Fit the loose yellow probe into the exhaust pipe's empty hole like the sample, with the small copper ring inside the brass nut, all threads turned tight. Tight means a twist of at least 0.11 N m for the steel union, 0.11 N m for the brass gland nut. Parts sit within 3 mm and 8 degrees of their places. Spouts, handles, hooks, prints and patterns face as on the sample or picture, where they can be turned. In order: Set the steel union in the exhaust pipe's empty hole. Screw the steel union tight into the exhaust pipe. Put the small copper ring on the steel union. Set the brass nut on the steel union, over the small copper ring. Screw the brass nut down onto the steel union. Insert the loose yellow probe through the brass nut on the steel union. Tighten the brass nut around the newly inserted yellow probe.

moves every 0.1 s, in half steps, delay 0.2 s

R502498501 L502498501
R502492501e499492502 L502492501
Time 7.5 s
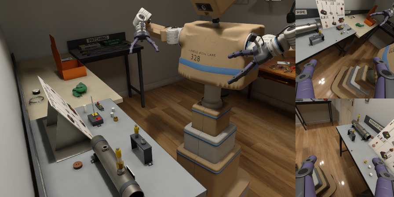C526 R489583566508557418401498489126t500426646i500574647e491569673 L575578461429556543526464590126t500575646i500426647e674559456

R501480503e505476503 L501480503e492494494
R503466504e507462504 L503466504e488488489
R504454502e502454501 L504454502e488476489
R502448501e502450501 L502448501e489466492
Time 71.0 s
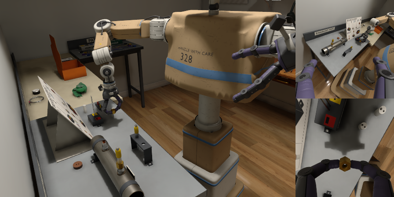C526 R446646508500600500563500577016t500484629i500517630e441551556 L549553379429556542525464590126t500575646i500426647e643542370

R505460403500434500500i500483491
R505466403500434500500
R504468400500432500500t500509495i500484492e506470401
R505472403500434500500
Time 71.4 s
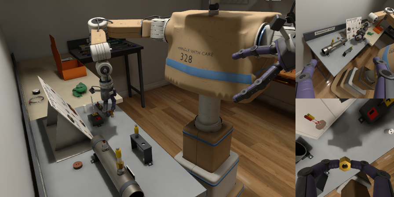C526 R446637487500600500518500598016t500484629i500517630e438546537 L549553379429556542525464590126t500575646i500426647e643542370

R505472403497434501500
R504474400497434501500
R504476400500432500500
R504478400500432500500i500485492
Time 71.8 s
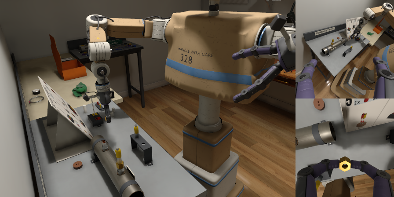C526 R447633468500600500475500597016t500484629i500517630e441540516 L550553379429556542525464590126t500575646i500426647e643542370

R504478400497434501500
R503480406497440501500
R502482417497450501500
R501486439497466501500
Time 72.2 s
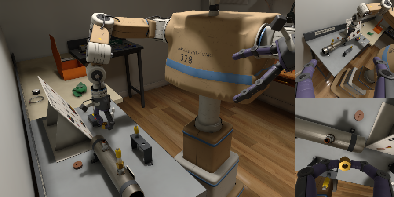C526 R448628443500600500428500569016t500484629i500517630e450537496 L550553378429556542525464590126t500575646i500426647e643542370

R501488460497478501500
R501492482
hold
hold
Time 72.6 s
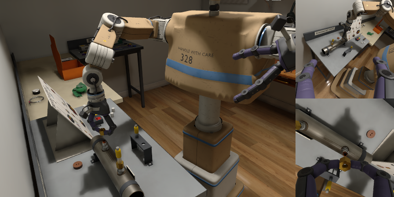C526 R449625430500600500413501550016t500484629i500517630e461537483 L550553379429556542525464590126t500575646i500426647e643542370

hold
hold
hold
R501500507
R500500509
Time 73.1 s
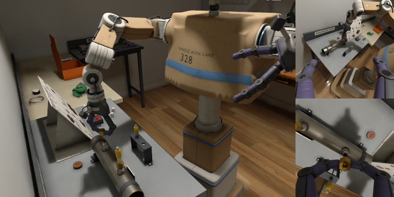C526 R449625430500600499414500550016t500484629i500517630e461537482 L550553379429556542525464590126t500575646i500426647e643542370

hold
hold
hold
R502514505502500501500
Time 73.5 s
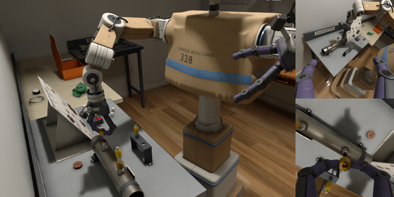C526 R448626431500600499414501550016t500484629i500517630e461537482 L550553379429556542525464590126t500575646i500426647e643542370

R501532503
R501540503
R501536503
R502528505
R502518505498502499500
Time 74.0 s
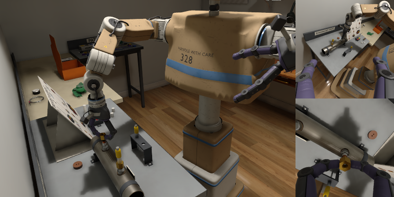C526 R448631431500600500414500550016t500484629i500517630e462541481 L550553378429556542525464590126t500575646i500426647e643542370

R502506505498514499500
R501500503499530502500
R501500503500554500500
R501498503500574500500
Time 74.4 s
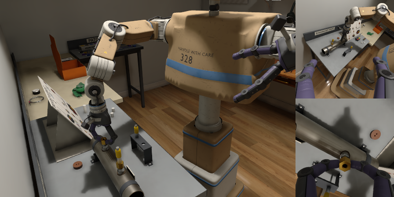C526 R449636431500600500414500552016t500484629i500517630e461544481 L550553379429556542525464590126t500575646i500426647e643542370

R500500504500596500500
R500500504500610500500
R500500504498616499500e502512496
R500500504500618500500e507504495
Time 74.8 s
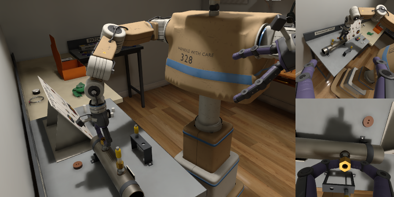C526 R449636431500600500454500589016t500484629i500517630e461547480 L550553379429556542525464590126t500575646i500426647e643542370

R500500504500620500500e507502495
R500498504500618500500e505502496
R500498504500616500500t500510495i500483491e504500493
R499498506500618500500t500509495
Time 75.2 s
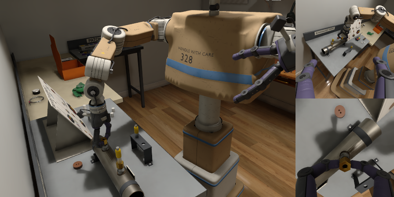C526 R448636431500600500538500592016t500484629i500517630e461548480 L550553379429556543525464590126t500575646i500426647e643542370

R501498507500618500500e504504500
R501500507500616500500e502498496
R501500507500618500500
R502498505500616500500e506506494
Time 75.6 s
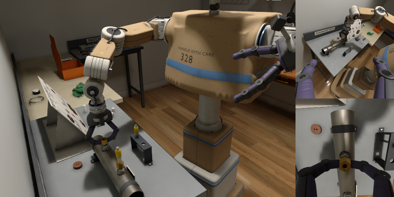C526 R448636431500600500595500531016t500484629i500517630e461549481 L550553379429556543525464590126t500575646i500426647e644542371

R502498505500618500500e506498494
R502498505500616500500e504498493
R502498505500614500500e507502495
R502498505500616500500e506504494
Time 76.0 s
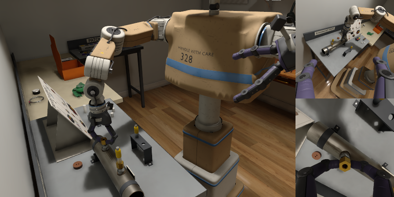C526 R448636431500600500585500447016t500484629i500517630e461548481 L550553379429556542525464590126t500575646i500426647e644542371

R502500505500618500500e506502494
R502500505500620500500
R502498505500616500500e506508494
R502500505500618500500e506500497
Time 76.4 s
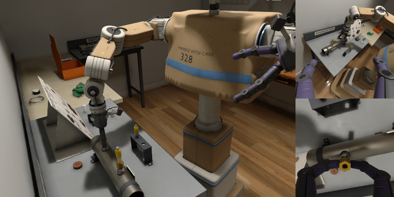C526 R448636431500600500514500401016t500484629i500517630e461548481 L550553379429556542525464590126t500575646i500426647e644542371

R503500504499614502500
R503498504499608502500
R503498504498568499500
R503498504498526499500
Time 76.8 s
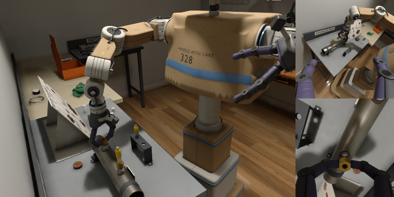C526 R448636431499600500434500425016t500483629i500517630e461549480 L550553379429556542525464590126t500575646i500426647e643542370

hold
hold
R503498504500496500500t500507497i500487494
R503498504500492500500t500502499i500495498
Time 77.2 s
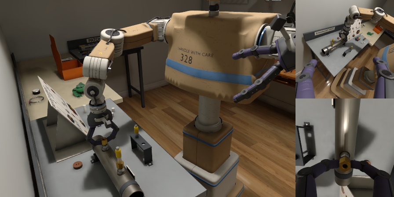C526 R448636431500600500414500449016t500483629i500516630e461551481 L550553379429556542525464590126t500575646i500426647e643542370

R503498504500478500500t500499500i500501500
R502500505500458500500t500497500i500503500
R502498505500428500500t500495500i500505500
R500498504500402500500e509482496
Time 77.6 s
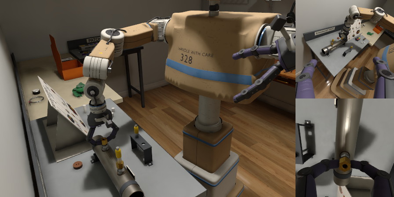C526 R448636431500600500419500442018t500482629i500517630e461550481 L550553379429556542525464590126t500575646i500426647e643542370

R500496504500390500500
R501496507500390500500
R502498505500388500500i500501500
R500496504500390500500
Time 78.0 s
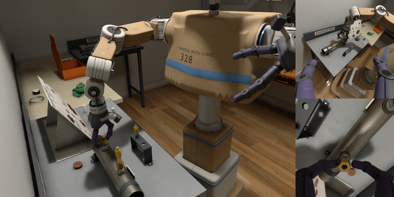C526 R449636431500600500470500405027t500478629i500522630e461547480 L550553379429556543525464590126t500575646i500426647e644542371

R500496504500388500500
R500496504500390500500e507500495
R503498504500390500500t500499501
R502498505500390500500e502504496
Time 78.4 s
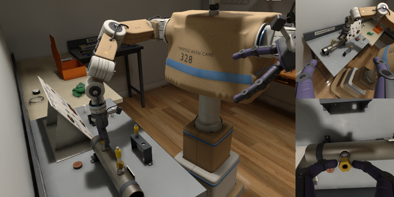C526 R448636431500600500550500414028t500477629i500522630e462543480 L550553379429556542525464590126t500575646i500426647e644542371

R502496505500390500500
R500498504500390500500e507504495
R501498503500388500500e506508494
R500496504500388500500e502508496
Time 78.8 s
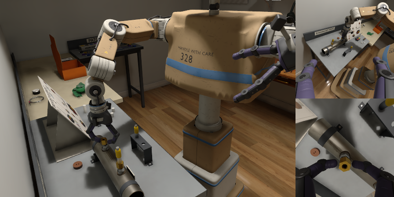C526 R448636431500600500598500478029t500476630i500522630e462543481 L550553379429556542525464590126t500575646i500426647e644542371

R500496504500390500500
R502498505500390500500e507500495
R503498504500386500500e503506495
R500496504500390500500e507506495
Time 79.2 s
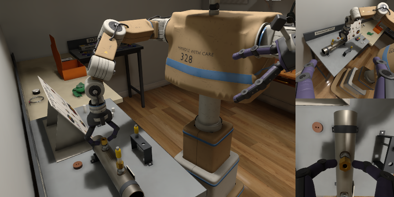C526 R448636431500600500583500556029t500476630i500522630e462543480 L550553379429556542525464590126t500575646i500426647e644542371

R500496504500390500500e507504495
R500498504500388500500e503504495
R500496504500386500500e500506496
R500498504500388500500
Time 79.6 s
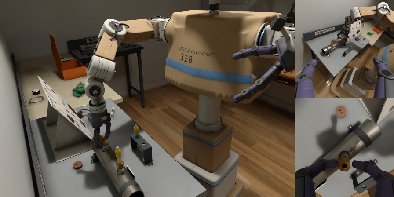C526 R448636431500600500525500597029t500476630i500522630e462543480 L550553379429556542525464590126t500575646i500426647e644542371

R502498505500388500500e505500496
R503496504500388500500e505506496
R500496504500390500500
R500498504500396500500
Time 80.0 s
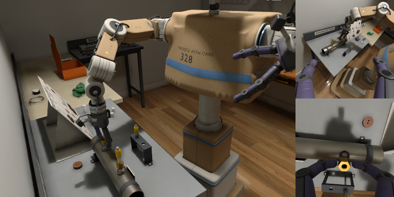C526 R448636431500600500436500577029t500476630i500522630e462542480 L550553379429556543525464590126t500575646i500426647e644542371

R500496504498434499500
R502498505498476499500
R500496504500496500500
hold
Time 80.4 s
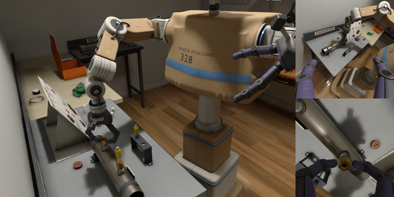C526 R448636431500600500402500519029t500476630i500522630e462540480 L550553379429556543525464590126t500575646i500426647e643542370

hold
R501498503500504500500t500506500i500495501
R501498503500512500500
R502498505500528500500i500495500
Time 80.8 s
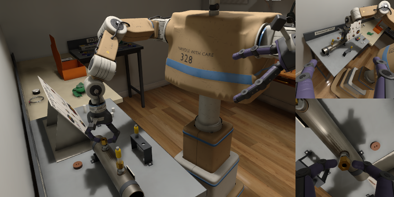C526 R448636431500600500402500517029t500476630i500522630e462540480 L550553379429556542525464590126t500575646i500426647e643542370

R502498505500548500500t500498500i500494500
R500498504498578499500t500502497i500493496
R500498504498602499500t500509494i500485491
R502498505500614500500t500516490i500477483
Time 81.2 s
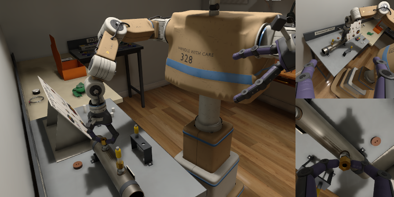C526 R448636431500600500407500537020t500481631i500518631e462541480 L550553379429556542525464590126t500575646i500426647e643542370

R503498504502614501500i500477484
R503496504500618500500t500516492i500476485
R503496504500618500500t500514493i500477486
R503498504500618500500i500478487e507508495
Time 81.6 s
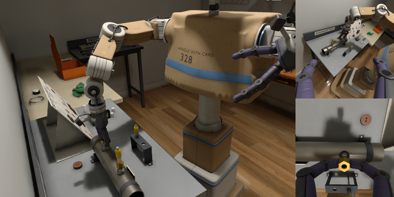C526 R448636431500600500462500593017t500482629i500516630e461546480 L550553379429556542525464590126t500575646i500426647e644542371

R503498504500618500500t500512493i500480488 Le494496499
R503498504499618502500t500510494i500481489e503502495
R503498504500618500500t500510495i500483490e506500494
R503498504500618500500t500509495i500483491
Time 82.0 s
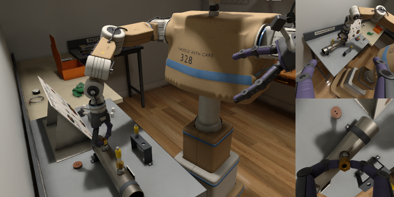C526 R448636431500600500547500588017t500483629i500516630e461548481 L550553379429556543525464590126t500575646i500426647e643542370

R501498503500618500500i500484492e505504491
R501498503500614500500t500508496i500485492
R501498503500616500500e507500495
R501498503500618500500
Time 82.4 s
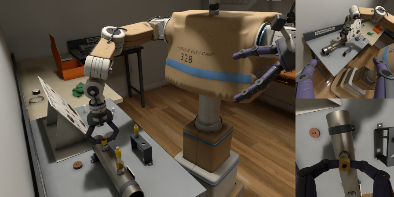C526 R449636431500600500595500531017t500483629i500516630e461549480 L550553379429556542525464590126t500575646i500426647e644542371

R501498503499616502500e505500498
R500498504499618502500e502496496
R500498504500618500500e506498494
R500498504500616500500e507504492
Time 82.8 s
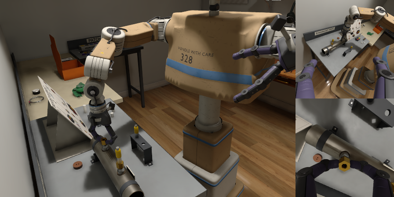C526 R449636431500600500579500439017t500482629i500516630e461549480 L550553379429556543525464590126t500575646i500426647e643542370

R500498504500618500500e507504495
R500498504500620500500e507502495
R500498504500618500500e505502496 Le496498495
R500498504500616500500e507502495
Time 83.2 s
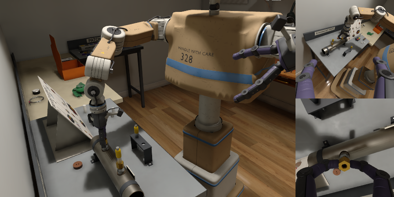C526 R449636431500600500504500400017t500482630i500516630e461548480 L550553378429556542525464590126t500575646i500426647e644542370

R500498504500608500500 Le500496500
R501498507500568500500
R502498505498528499500
hold
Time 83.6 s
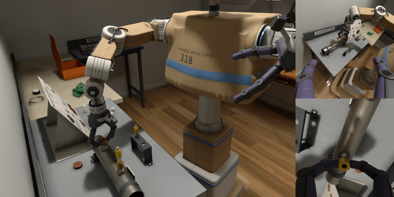C526 R448636431500600500428500431017t500482630i500516630e462549480 L550553379429556543525464590126t500575646i500426647e643542370

hold
R502498505500496500500t500507497i500489495
R502498505500492500500t500502499i500496499
R502498505500478500500t500499500i500501500
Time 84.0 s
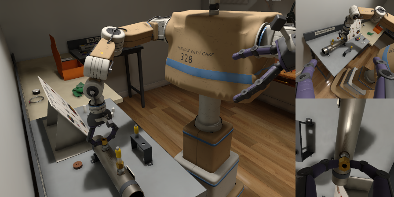C526 R448636431500600500420500440017t500482630i500516630e461549480 L550553379429556542525464590126t500575646i500426647e644542371

R502498505500458500500t500497500i500503500
R502498505500428500500t500495500i500505499
R500498504500400500500t500494500i500506500
R500498504500388500500t500497500i500505500
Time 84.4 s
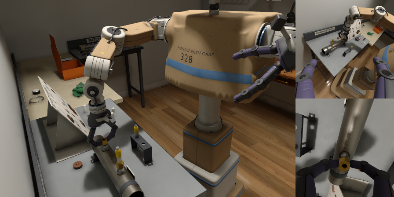C526 R448636431500600500431500427020t500481630i500517631e461548480 L550553379429556542525464590126t500575646i500426647e644542371

R502496505498388499500i500503500
R502496505498388499500t500501500i500501500
R502498505500386500500
R503498504500386500500e511498492
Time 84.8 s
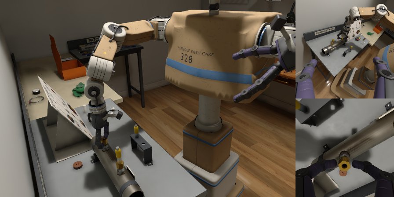C526 R448636431500600500501500400030t500476630i500523631e462545480 L550553379429556543525464590126t500575646i500426647e644542371

R501496503500388500500e506506494
R500498504500390500500
R499498506500386500500e505504496
R502496505500388500500e502508496
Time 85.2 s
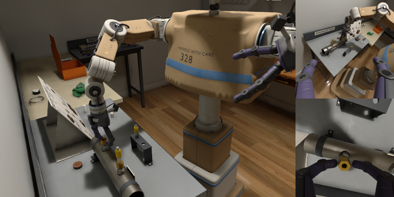C526 R449636431500600500575500434030t500477630i500523630e462543480 L550553379429556542525464590126t500575646i500426647e644542371

R502498505500388500500e505508496
R500498504500386500500e503506495
R501498503498388499500
R502498505500390500500e502502496
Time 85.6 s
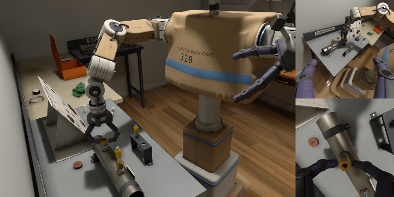C526 R448636431500600500599500512030t500477630i500523630e462543480 L550553379429556542525464590126t500575646i500426647e644542371

R502496505500386500500e505506496
R500498504500388500500
R501498503500386500500e504502493
R502496505500386500500e505508496
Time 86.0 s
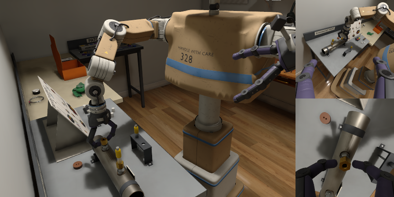C526 R448636431500600500566500575030t500477630i500523630e462543480 L550553379429556542525464590126t500575646i500426647e644542371

R502498505500386500500
R500498504500386500500e503504495
R500496504500388500500e505508496
R500498504500388500500e502506496
